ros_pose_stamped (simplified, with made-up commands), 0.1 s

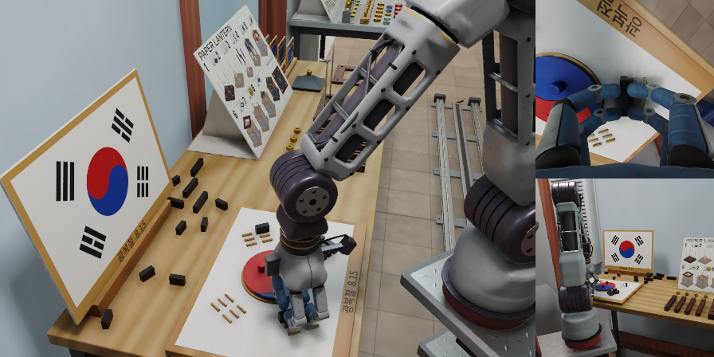R 694 -87 32, 0 0 -100, 18 98 0, 7, tips 18 -12 130, 18 11 130, -18 11 130, -18 -12 130. Base. Camera 1004 362 666, -41 -72 -57, -87 49 0
pose: {position: {x: 0.6936, y: -0.0870, z: 0.0318}, orientation: {x: -0.089, y: -0.996, z: -0.001, w: 0.002}}
gripper: {position: 0.0074}
thumb: {thumb_x: 0.0184, thumb_y: -0.0122, thumb_z: 0.1298}
index: {index_x: 0.0184, index_y: 0.0112, index_z: 0.1304}
middle: {middle_x: -0.0184, middle_y: 0.0108, middle_z: 0.1305}
ring: {ring_x: -0.0184, ring_y: -0.0122, ring_z: 0.1303}
base: {forward: 0.0000, left: 0.0000, turn_left: 0.000}

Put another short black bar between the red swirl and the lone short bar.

gripper: {position: 0.0150}
thumb: {thumb_x: 0.0184, thumb_y: -0.0153, thumb_z: 0.1297}
index: {index_x: 0.0184, index_y: 0.0156, index_z: 0.1304}
middle: {middle_x: -0.0184, middle_y: 0.0155, middle_z: 0.1304}
ring: {ring_x: -0.0184, ring_y: -0.0156, ring_z: 0.1303}
base: {forward: -0.0002, left: -0.0002, turn_left: 0.000}
